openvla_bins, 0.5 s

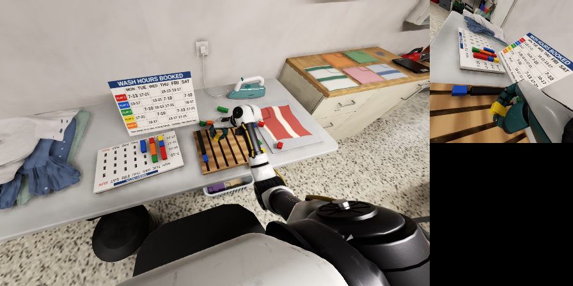R 13 -32 751, -17 60 78, -93 -37 8, 19, tips 16 31 124, 24 65 125, 7 64 125, -10 42 56, -22 42 51. Base. Head -17 52. Camera 1419, 1 -58 -81

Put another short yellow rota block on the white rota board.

128 128 128 128 128 128 11 128 128 128 128 128 128 128 128 128 128 128 128 128 128 128 128 128 187 128 128
